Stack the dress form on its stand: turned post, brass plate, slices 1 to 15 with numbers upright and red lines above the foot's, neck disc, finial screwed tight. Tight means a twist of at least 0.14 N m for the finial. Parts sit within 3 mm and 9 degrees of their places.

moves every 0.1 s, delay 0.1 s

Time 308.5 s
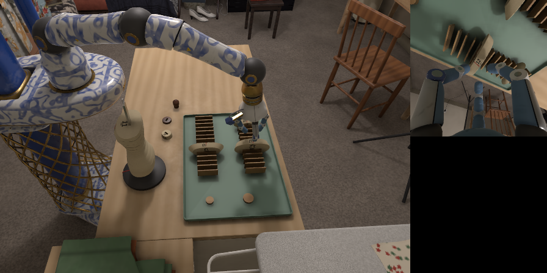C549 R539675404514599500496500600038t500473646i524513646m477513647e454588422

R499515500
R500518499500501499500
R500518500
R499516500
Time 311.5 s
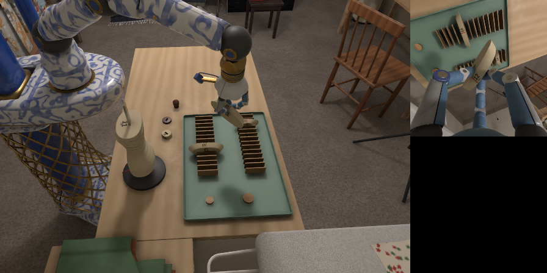C549 R511636400500596529580482557007t500483644i506507641m495508641e437561414

R469463493513530510500
R468465494514530511500
R468468493515530511500
R468471492515530511500
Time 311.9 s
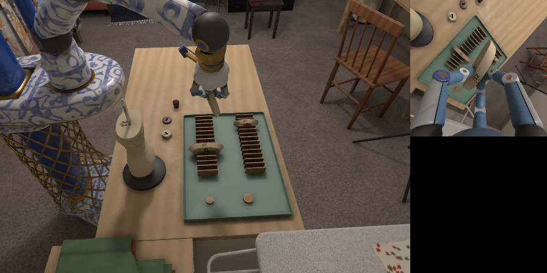C549 R497620397504589546599489513007t500483644i506507641m495508641e426552412

R469473493515529510500
R468476493516529510500
R468478492517529510500
R468481492517528510500
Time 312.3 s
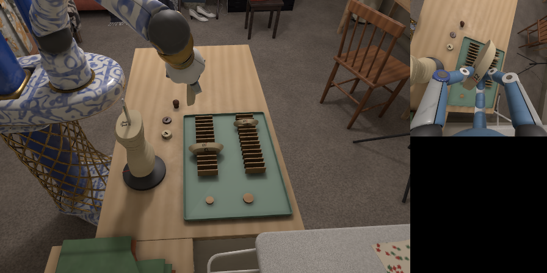C549 R484609395516578560595505468007t500483644i506507641m495508641e415545411

R468484492518528510500
R469487492518527510500
R468490492519527509500
R468493493519526508500
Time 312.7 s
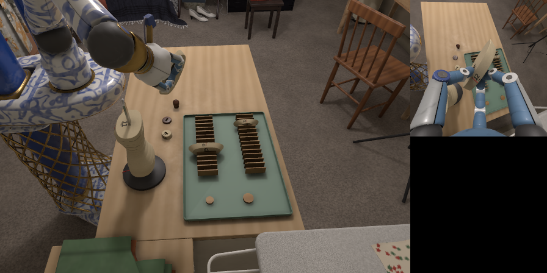C549 R471603392534564569572530437007t500483644i506507641m495508641e404539412

R468495492520526508500
R469497492521525508500
R468500492522524507500
R468502492522524506500
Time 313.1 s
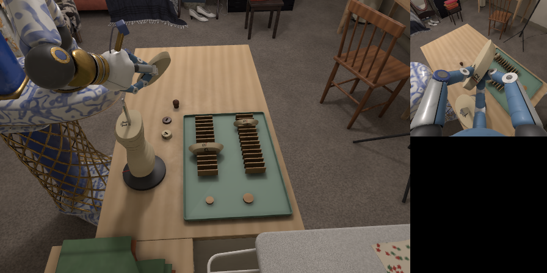C549 R459601389552549569544554428007t500483644i506507641m495508641e395536413

R468505492522524506500
R468507493523523505500
R469508492524522503500
R468510492525522502500
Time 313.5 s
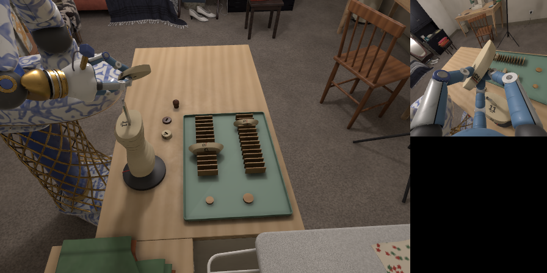C549 R446603385574531560514580441007t500483644i506507641m495508641e388535412

R468512493525521501500
R468514493525521500500
R470514493525520498500e483509484
R474514493524519497500
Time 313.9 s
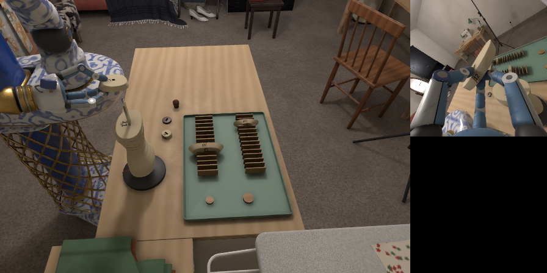C549 R431609381592509537499598479007t500483644i506507641m495508641e382538406

R486512497519515498500
R504510501513509499500
R518507504507505500500
R525504506
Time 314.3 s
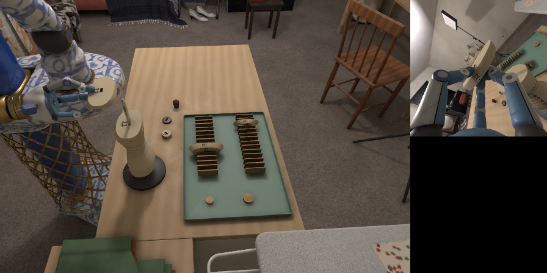C549 R431613380597500523499600500007t500483644i506507641m495508641e381540402

R522502506
R514501504500500500500
R506501501
hold
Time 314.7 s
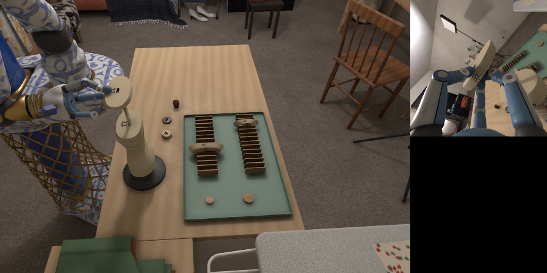C549 R437614382597500522499600501007t500483644i506507641m495508641e383540403

hold
R500501500
R501503500501501500500
R501505500
R500507501502501499500
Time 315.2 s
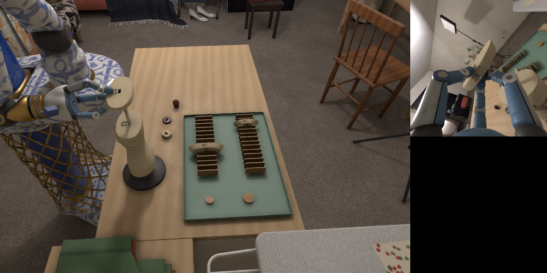C549 R438615382598500522499600502007t500483644i506507641m495508641e384541402

R500509500
R500508500
R500506500
R500504500
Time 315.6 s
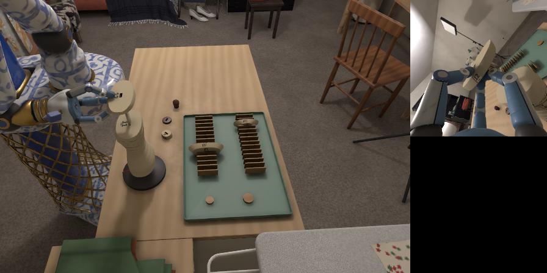C549 R438618382598499521500600503007t500483644i506507641m495508641e384543399

hold
hold
hold
R500503500
R500507500
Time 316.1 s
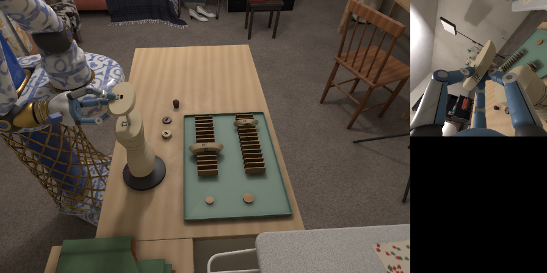C549 R438619382598499521500600503007t500483644i506507641m495508641e384544398

R500516500
R500524500
R500528500
R500527500
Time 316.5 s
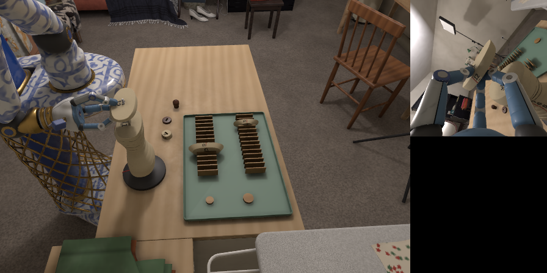C549 R438629382598499521500600503007t500483644i506507641m495508641e385551390

R500518500
R500508500
R500503500
hold
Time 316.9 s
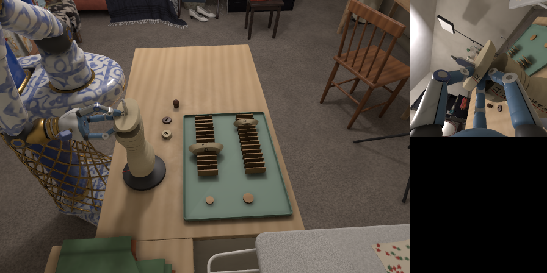C549 R438634382598499521500600503007t500483644i506507641m495508641e385555387

Ri476482477
hold
Rt500527484
hold
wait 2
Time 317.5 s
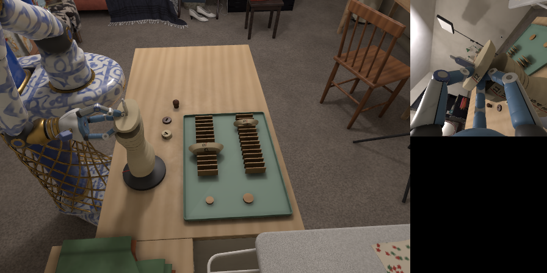C549 R438634382598499521500600503007t500483644i506507641m495508641e385555387

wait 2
Ri476482476
Rt500525485i477483478m522483480
Rt500513494i488491491m511491492
Rt500499500i499500500m501500500
Ri501500500m499500500
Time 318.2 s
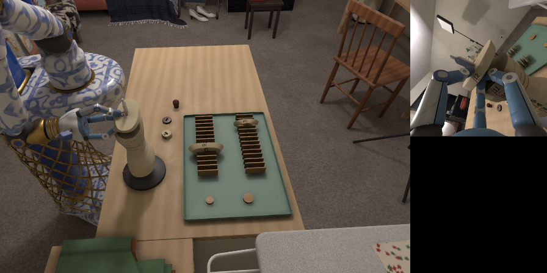C549 R438634382598499521500600503009t500481645i506508642m495508641e385555387

Rt500499500i501501500m499501500
Rt500500499i501501499m499501499
Rt500499499i503502500m498501500
Rt500494500i511505503m490504503
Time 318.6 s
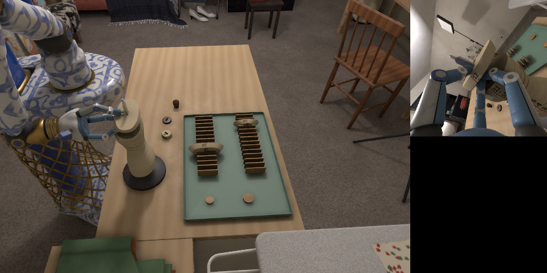C549 R438634382598499521500600503013t500478645i508508641m493509641e385555387

Rt500493501i516506505m487504504
Rt500494501i519507505m487503504
Rt500499501i517508504m489503503
R499500500i513507503m491502503
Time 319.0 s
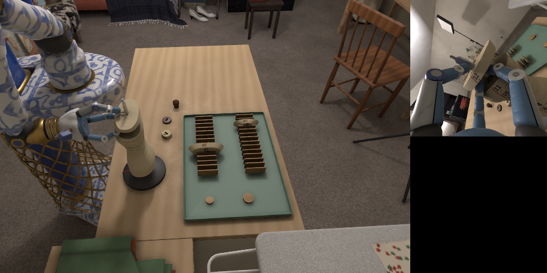C549 R437634382598499521500600503038t500472646i526512646m478513646e385555387

R497500499i509507502m496501501
R493500498i505505501m499500500
R488500497i501504501m501500500
R482499497499499500500i498502500
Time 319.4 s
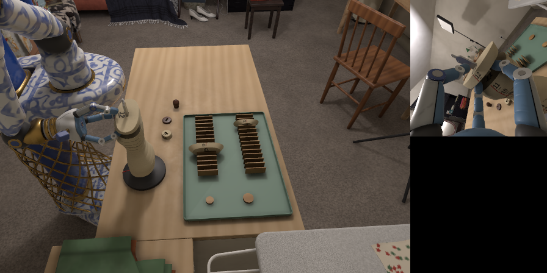C549 R433634381598500521500600503045t500473647i532518648m476514647e384555386

R478497498498498500500i494499500
R479491504493493501500i493496499m501499500
R483484511487488501500i493496499
R490477518482483501500
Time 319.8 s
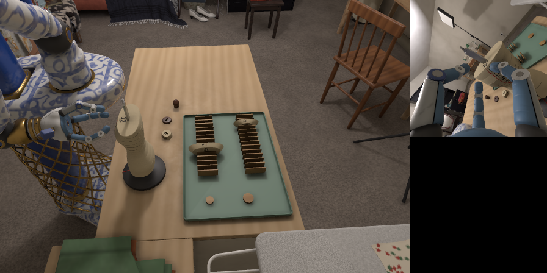C549 R426630383595503530499600492039t500473647i526515647m477513647e380552389

R495472523478479501500
R498471525475476500500
R500473525475476498500
R502475523476476497500
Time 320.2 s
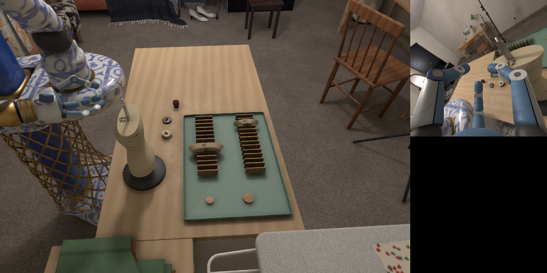C549 R424619394581519555507591459037t500473647i523514647m477513647e383539404

R504477522477475496500
R506480521477474495500
R507484519478474494500
R509488518479474493500
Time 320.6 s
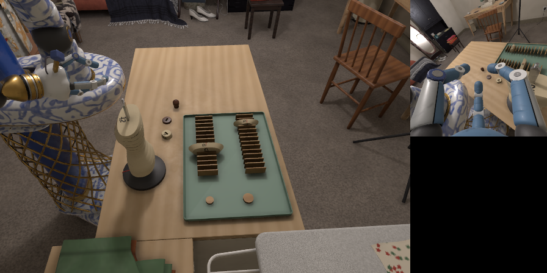C549 R425610405556539573537568436037t500473647i523514647m477513647e385532418

R511491516480474492500
R513494514481474491500
R515497512482473491500
R517501510482473490500
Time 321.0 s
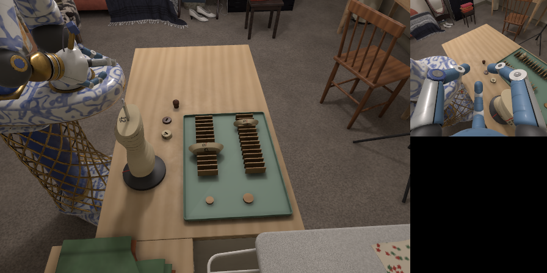C549 R430609411531555577570542442037t500473647i523514647m477513647e387529425

R519504508483473489500
R520507507484473489500
R522510506485473489500
R524513505485472489500
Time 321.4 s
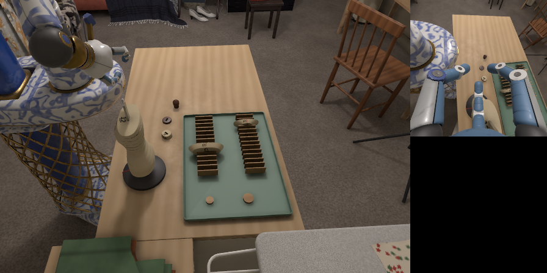C549 R439613413510570571594517470037t500473647i523514647m477513647e392529427

R526516503486472489500
R527519501487472489500
R528521500487472489500e515506492
R530523499487472489500
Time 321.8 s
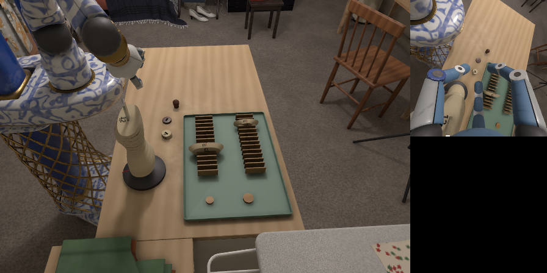C549 R449621413495581559600501507037t500473647i523514647m477513647e399532424

R531526498488471488500
R532529497489470488500
R532530496489471489500
R533532495489471489500
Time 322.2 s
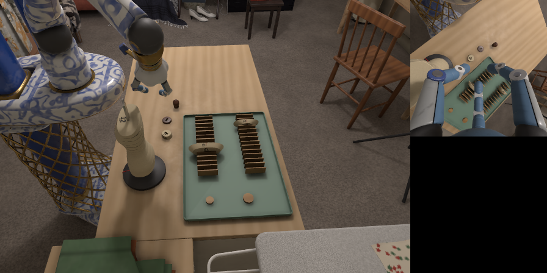C549 R463634411487590541585489551037t500473647i523514647m477513647e409537420

R535534494489470489500
R535535493489470489500
R536536492490470489500
R536537492490469489500
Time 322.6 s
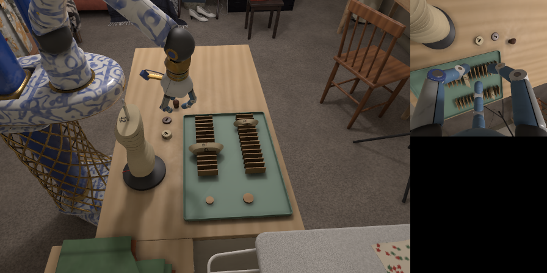C549 R478649408487597521551488585037t500473647i523514647m477513647e421545416

R536539491490469489500
R534539491490471490500
R532539492491474491500
R524537493493480493500
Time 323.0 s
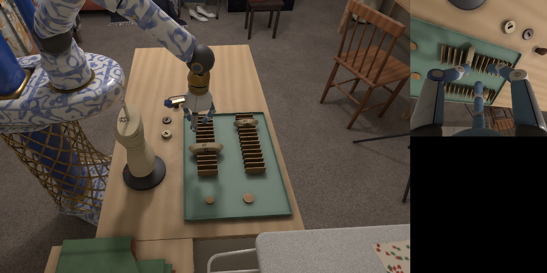C549 R494666404495600505508496600037t500473647i523514647m477513647e432556414

R514533495495487495500
R506524497497494497500
R501514498
R499507499
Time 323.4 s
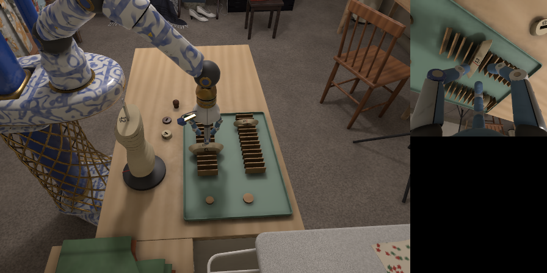C549 R498677403499600500495500600037t500473647i523514647m477513647e437562413

hold
hold
R500500500
R500504499500500499500
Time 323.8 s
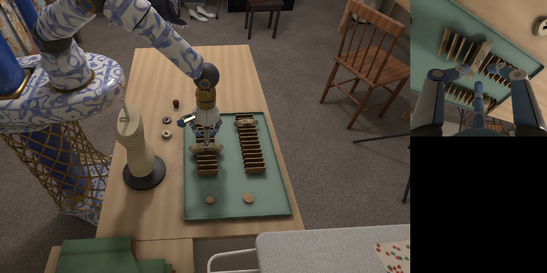C549 R498678403499600500495500600037t500473647i523514647m477513647e437562413

R500508499
R499513500
R499516500
R500516500
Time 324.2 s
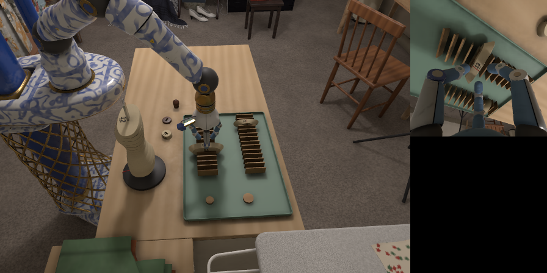C549 R498683402500600500495500600037t500473647i523514647m477513647e439565412

R500514500501500499500
R500511500
R500506500
R500503500
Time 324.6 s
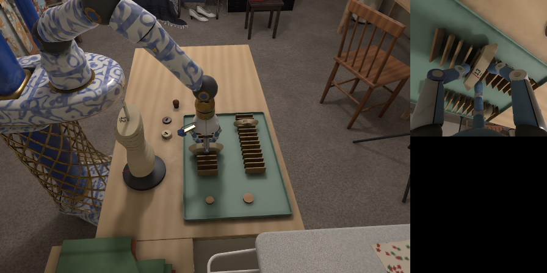C549 R498688402501600501495499600037t500473647i523514647m477513647e440568411

hold
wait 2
Rt500505500i495497500m505497500
Rt500511500
Ri495497500m505497500
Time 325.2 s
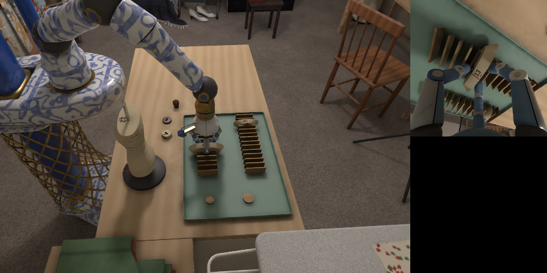C549 R498688402501600501495499600030t500478647i520512647m480511647e440568411

Rt500505500i495497500m505497500
Ri498499499m502499499
Rt500513493i484490491m516490491
Rt500523487i473484481m527484481
